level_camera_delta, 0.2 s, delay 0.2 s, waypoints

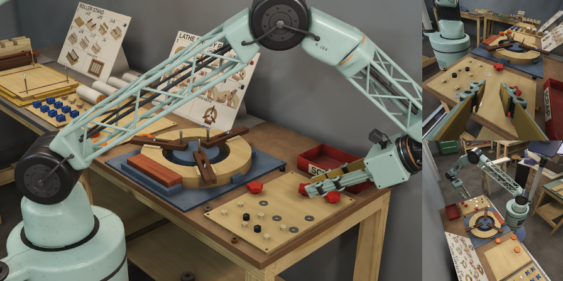R 273 744 1297, -74 55 39, 46 0 89, 39. Camera 827, 0 43 90, 100 1 0

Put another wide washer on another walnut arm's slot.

R530508444500501501500
